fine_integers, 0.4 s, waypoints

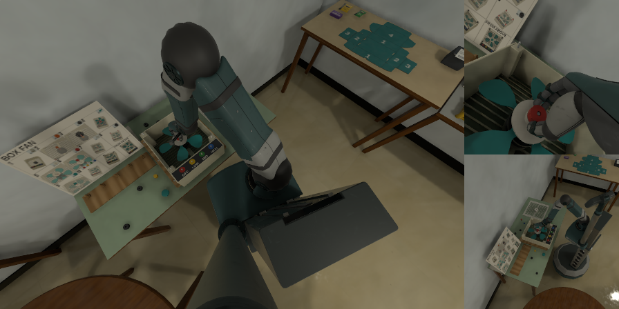R 454 275 846, -5 15 -99, 94 34 0, 28, tips 14 25 124, 24 66 126, 6 70 126. Base. Camera -8 152 1573, 34 -13 -93, -37 -93 0
45384,27547,84586,-17239,-24618,-1435,2822,1399,2475,12415,2449,6631,12553,648,6964,12561,0,0,0

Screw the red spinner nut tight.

45367,27525,84588,-17245,-24618,-1423,4617,1511,1627,12382,2354,7801,12519,651,7732,12549,-9,0,6
